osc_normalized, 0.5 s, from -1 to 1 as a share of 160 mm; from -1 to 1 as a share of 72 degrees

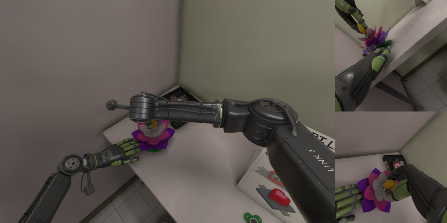R 478 116 908, 0 0 -100, 100 -8 0, 28, tips 15 24 124, 24 67 125, 6 67 125, -10 43 56, -22 41 51. L 375 219 746, 22 -26 -94, -62 71 -34, 30, tips 55 -104 74, 27 -143 97, 4 -154 102, -18 -145 98, -40 -123 85. Base. Head 7 49. Camera 97 11 1417, 66 8 -75, 12 -99 0

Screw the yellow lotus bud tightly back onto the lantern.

[-0.004, 0.001, -0.001, -0.001, -0.004, -0.496, 0.34, -0.003, -0.121, 0.025, 0.004, 0.053, 0.011, 0.000, 0.057, 0.013, 0.001, -0.009, 0.001, 0.000, 0.000, 0.000, -0.001, 0.002, 0.000, 0.000, 0.000, 0.000, 0.70, 0.000, 0.000, 0.000, 0.000, 0.000, 0.000, 0.000, 0.000, 0.000, 0.000, 0.000, 0.000, 0.000, 0.000, 0.000, 0.000, 0.000, 0.000, 0.000, 0.000]
